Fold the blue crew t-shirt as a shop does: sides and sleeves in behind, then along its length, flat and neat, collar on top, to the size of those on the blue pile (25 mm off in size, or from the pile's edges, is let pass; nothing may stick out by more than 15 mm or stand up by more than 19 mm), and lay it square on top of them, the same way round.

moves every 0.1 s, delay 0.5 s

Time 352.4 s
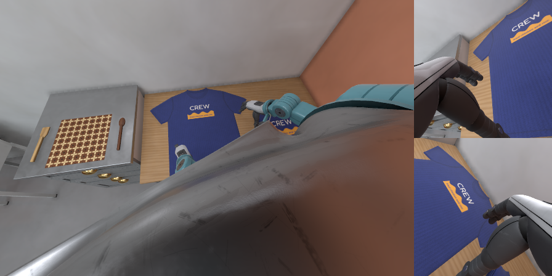C564 R551645347500600500448500585096t515488623i521606624m504606625e609578273 L474658299500600500552500415096t515512623i521394624m504394625e450609214 E468565

hold
Le490500506
Le475498516
Le466495524
Le466492528
Le469489530
Le472486531
Le475484532
Le478482533
Le481479533
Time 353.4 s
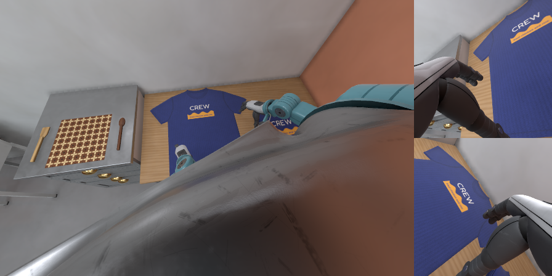C564 R551645347500600500448500585096t515488623i521606624m504606625e609578273 L474658299500600500552500415096t515512623i521394624m504394625e438607222 E468565

Le485477534
R499499500t500503501i500497501m500497500 L500499501500499500500t500497501i500503501m500503500e490478531
R496497502500498500500t500508501i500491501m500491500 L499499500499496500500t500492501i500509501m500509500e497487518
R493494504500496500500t500512501i500489501m500488500 L499498499499493500500t500488501i500511501m500512500e503497505
R490492505500495500500t500511500i500488500m500488500 L499498499500491499500t500488500i500512500m500512500
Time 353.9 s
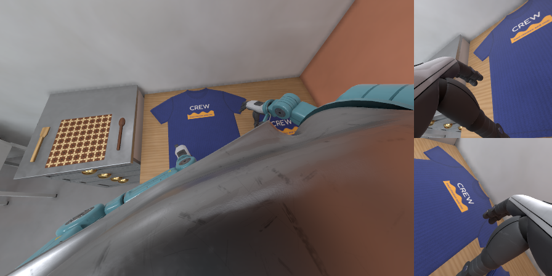C564 R551645347500600500448500585096t515488623i521606624m504606625e609578273 L474658298500600500552500415096t515512623i521394624m504394625e425598239 E468565

R489491505500494500500t500511500i500489500m500488500 L498498500500490500500t500489500i500511500m500512500
R487490506500494500500t500502500i500499500m500499500 L498497500500489500500t500499500i500501500m500501500
R486489507500493500500t500513500i500493500m500495500 L498497499500488500500t500487500i500507500m500505500
R485488508500492500500t500503500i500498500m500497500 L498497499500487500500t500496500i500502500m500503500
R485487509500492500500t500504500i500497500m500495500 L498497499500486500500t500496500i500504500m500505500
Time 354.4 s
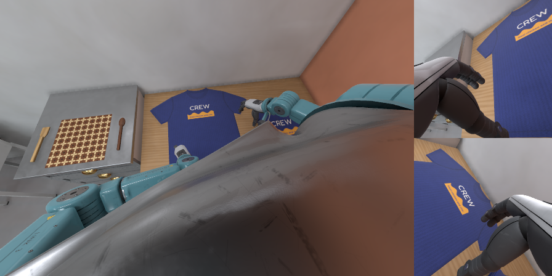C564 R548643348500600500444500583079t515500624i521593626m504594625e609578277 L474657298500600500560500420078t515500624i521407626m504406625e424593247 E468565

R484486509500492500500t500508500i500495500m500497500 L497496499500485500500t500492500i500506500m500504500
R483486509500492500500t501520498i500487499m500494499 L497496499500484500500t501480498i500513499m500507499e511501503
R482486509500491501500t500502500i500499500m500498500 L497496499500483500500t500498500i500502500m500502500e510498507
R482485509500491501500t500491500i500505500m500501500 L496496500500483501500t500509500i500495500m500498500e510499505
R482485509500491500500 L497496500500484500500e511501502
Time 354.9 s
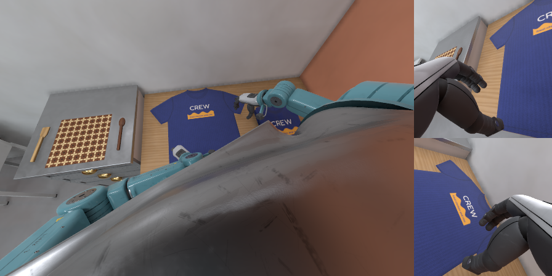C564 R541637352500600500434500575062t515509625i521585626m504586625e609575287 L473655298500600500576500435061t515490625i521415626m504414625e429595246 E468565

R482485509500491500500 L497496499500484500500e511502501
R482485509500491500500t500498500 L497496498500484500500
R482486509500491500500 L498496499500484500500i500499500e509498505
R482486509500491501500 L498496500500485500500e501486519
R483487509500492501500 L497496500500485500500e496479526
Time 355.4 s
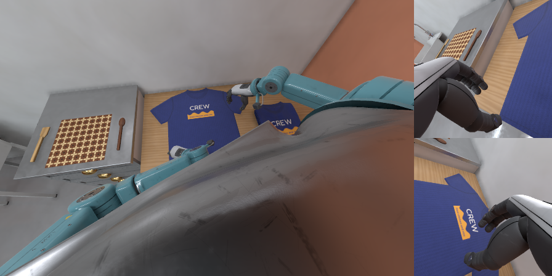C564 R531629357500600500422500563057t515511624i521584626m504584625e607571298 L471653297500600500592500461056t515488625i521417626m504416625e434595248 E468565

R485488508500493500500 L495497499499486501500e497480523
R486489507500493500500 L497497499499487500500e500485517
R487490506500493500500 L498497499500488500500e500489512
R488491505500494500500 L498497499500489500500e501491509
R489491505500495500500 L498497500500491500500
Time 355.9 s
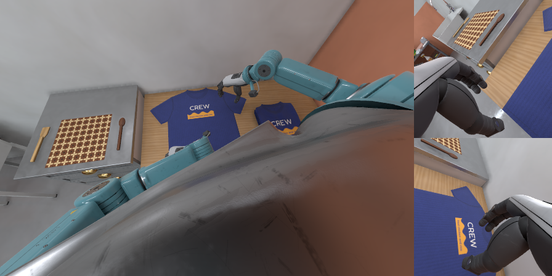C564 R522622362500600500413500550060t515509624i521584626m504584625e601571308 L469651297500600501599500489060t515491624i521416626m504415625e436591254 E468565

R492493505500496500500 L499498500500493500500e501494505
R496496502 L500499499499496500500
L500499500
R500500500 L500500500
hold
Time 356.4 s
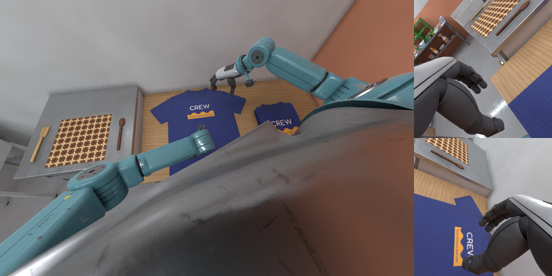C564 R515617365500600500408500539060t515509624i521584626m504584625e594573314 L468650297500600500599500510060t516491624i521416626m504415625e436586260 E468565

hold
R500504500e501503500 L500503500e499504500
R500509500e501507501 L500509500e499509500
R500514500e501512501 L500514500e499514500
R500518501e501516501 L500519500e499518500
R500524500e501519501 L500524500e500521500
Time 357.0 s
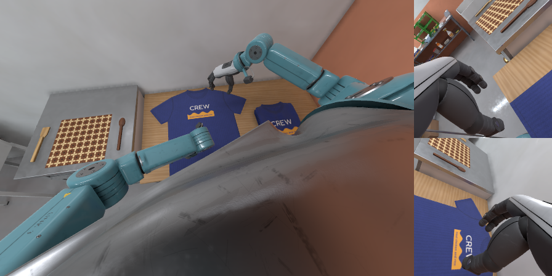C564 R514616366500600500407500538060t515509624i521584626m504584625e593573315 L468650296500600500599500514060t516491624i521416626m504415625e436584261 E468565

R500527500e501521500 L500526500e501523500
R501525500e501521500 L500525500e501522500
R500522500e501520501 L500522500e500521501
R500521500e501519501 L500521500e499521501
R500521500e500520501 L500521500e499521501
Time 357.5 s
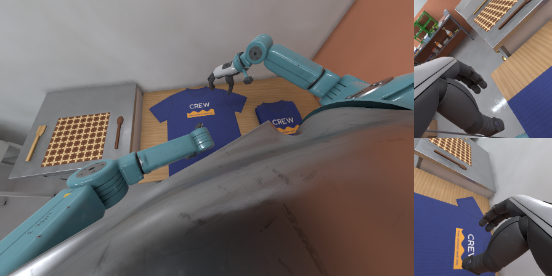C564 R514617365500600500407500538060t515509624i521584626m504584625e594572315 L468650296500600500599500514060t516491624i521416626m504415625e437585261 E468565

R500520500e501519501 L500520500e499521501
R500521500e501519501 L500521500e499520502
R500520500e501519501 L500520500e498520502
R500520500e500520501 L500520500e499521502
R500521500e500520501 L500521500e499521502
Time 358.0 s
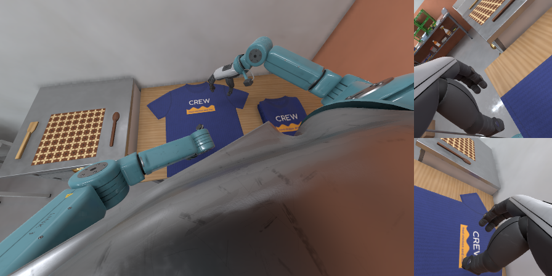C564 R515618365500600500407500538060t515509624i521584626m504584625e595572315 L468651296500600499599500514060t516491624i521416626m504415625e437585260 E468565

R500522500e501519502 L500522500e499521502
R500521500e501519502 L500521501e498521503
R500522500e501520502 L500522501e498521503
R500522500e501520502 L500521500e498521503
R500522500e501520502 L501522499e498521502
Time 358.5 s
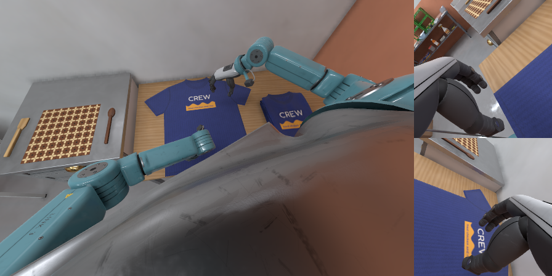C564 R515618364500600500407500538060t515509624i521584626m504584625e596571314 L469651295500600499599500514060t516491624i521416626m504415625e437585260 E468565

R500520500e501519502 L500521500e498521503
R500518500e502517503 L500519500e497520504
R500514500e502515503 L500514500e496519504
R500509500e502509502 L499509500e497512503
L500503500
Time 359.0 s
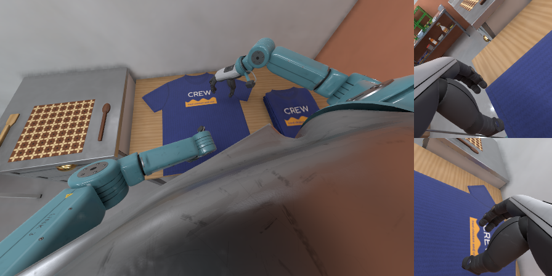C564 R516618362500600500407500538060t515509624i521584626m504584625e597570313 L470651293500600500599500514060t516491624i521416626m504415625e437584260 E468565

hold
hold
hold
hold
L500506500
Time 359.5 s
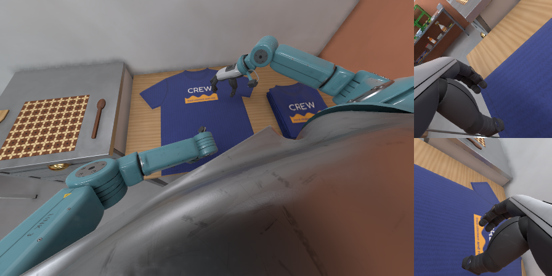C564 R517615361500600500407500538060t515509624i521584626m504584625e599567313 L471649292500600500599500514060t516491624i521416626m504415625e437583261 E468565

L500512500e504507494
L500516500501500500500e506511491
L500517501e507512489
L500516501e507511491
L500514500e505508493
Le503504496
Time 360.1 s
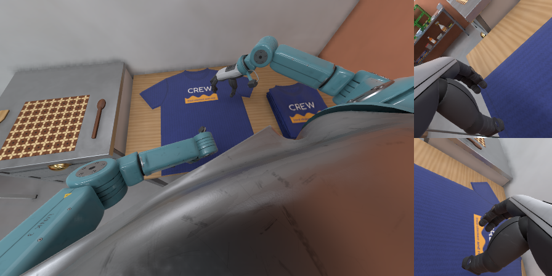C564 R517616361500600500407500538060t515509624i521584626m504584625e599567313 L471651292500600500599500514060t516491624i521416626m504415625e438585260 E468565

L500503500
hold
hold
hold
L500501500
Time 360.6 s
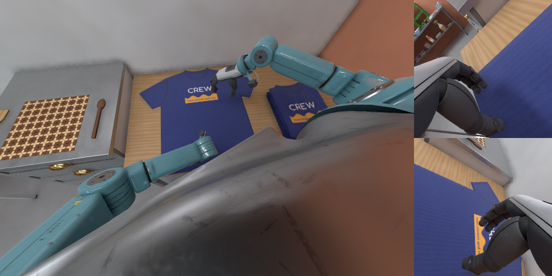C564 R517615361500600500407500538060t515509624i521584626m504584625e599567313 L471658292500600500599500514060t516491624i521416626m504415625e441589256 E468565

L500503500e501503496
L500504500e502505494
L499504500e502505494
L499503500e502504495
L500504500e503504495
L500504500e503504495
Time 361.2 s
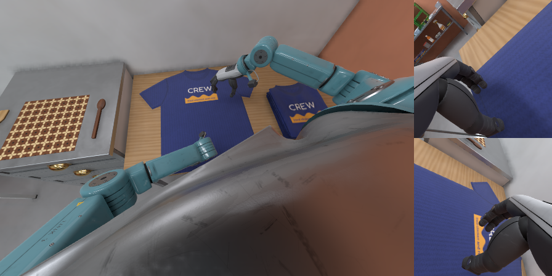C564 R517616361500600500407500538060t515509624i521584626m504584625e599567313 L471659292500600500599500514060t516491624i521416626m504415625e441590255 E468565

L501503500e503504496
L500503500e503504496
L500504500e503504495
L500504500e503503495
L500500500
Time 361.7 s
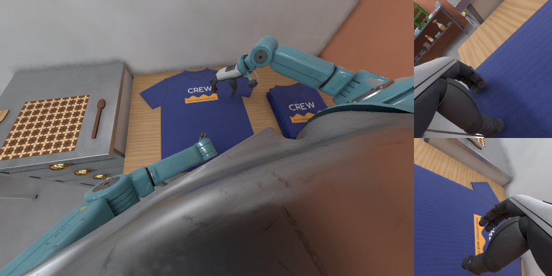C564 R517616361500600500407500538060t515509624i521584626m504584625e599567313 L471661292500600500599500514060t516491624i521416626m504415625e443592253 E468565

hold
Lt499500500
hold
hold
hold
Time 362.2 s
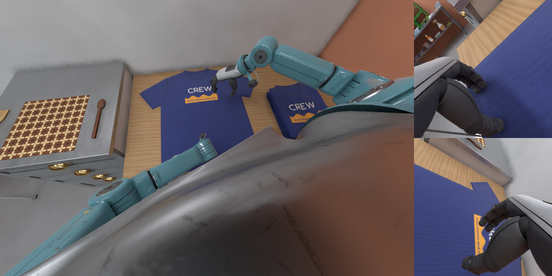C564 R517615361500600500407500538060t515509624i521584626m504584625e599567313 L471662292500600500599500514060t515491624i521416625m504415625e444594251 E468565

Lm500501501
L500501499
L500502499
hold
L500503500
hold
Lm499500500
hold
Lt500499500
L500502499
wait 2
Lt500498500i500501500m500502500
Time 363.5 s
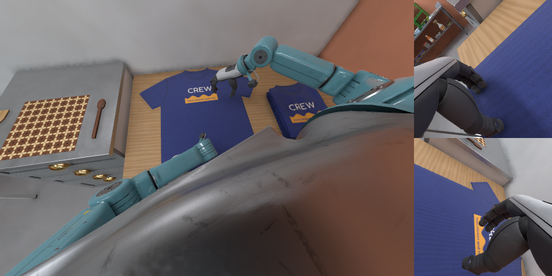C564 R517616361500600500407500538060t515509624i521584626m504584625e599567313 L471662292500600500599500514060t515491624i521416625m504416625e444594251 E468565

Lt500495500i500505500m500505500
L500503500
Lt500495500i500505500m500505500
Lt500495500i500505500m500505500
Li500505500m500505500
Lt500495500i500505500m500505500
L500503499i500505500m500505500
Lt500495500i500505500m500505500
Lt500495500i500505500m500505500
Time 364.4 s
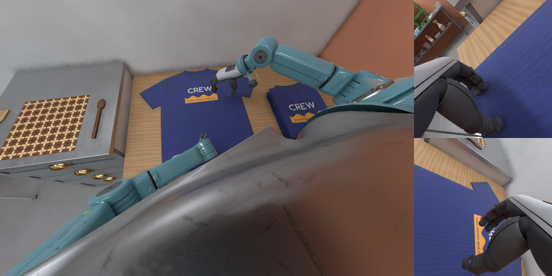C564 R517616361500600500407500538060t515509624i521584626m504584625e599567313 L471662292500600500599500514051t515488624i521421626m504421625e444594251 E468565

Lt500495500i500506500m500505500
Lt500495500i500506500m500504500
Lt500494500i500506500m500505500
Lt500494500i500506500
Lt500494500i500506500m500504501
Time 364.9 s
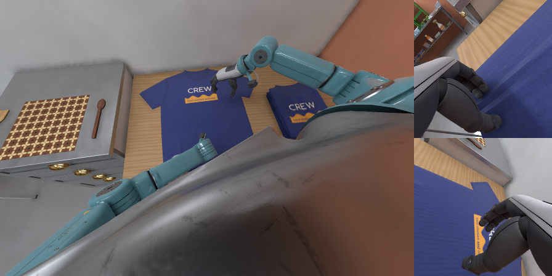C564 R517616361500600500407500538060t515509624i521584626m504584625e599567313 L471662292500600501599500514041t515484625i521427626m504428625e444594251 E468565

Lt500493499i500506499m500504500
L500503499t500493500i500507500m500505500
Lt500493500m500505500
Lt500494500i500505500m500505500
Lt500493499i500507499m500505500
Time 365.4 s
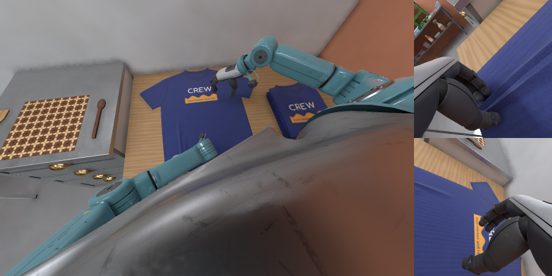C564 R517616361500600500407500538060t515509624i521584626m504584625e599567313 L471662292500600501599500514029t515479625i521435626m504435625e444594251 E468565

Lt500493500i500507500m500505500
Lt500493500i500506500m500505500
Lt500494500i500506499m500505500
Lt500492499i500507498m500505500
Lt500496499m500506500
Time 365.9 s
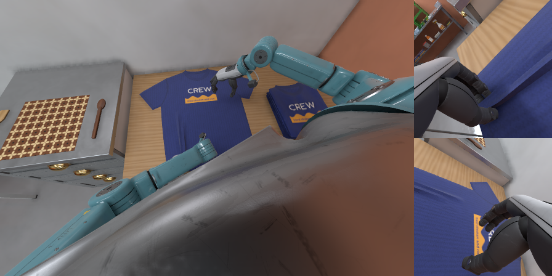C564 R517616361500600500407500538060t515509624i521584626m504584625e599567313 L471662292500600501599500514014t515472625i521443626m504442625e444594251 E468565

Lm500506500
Lt501483495i499508497m501504497
Lt503469488i498516492m501507494
Lt505458479i497524487m501511492
hold
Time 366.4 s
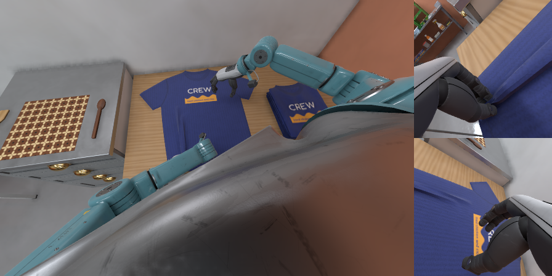C564 R517616361500600500407500538060t515509624i521584626m504584625e599567313 L471662292500600501599500514003t515467626i521449626m504449626e444594251 E468565

hold
hold
L499503500
hold
hold
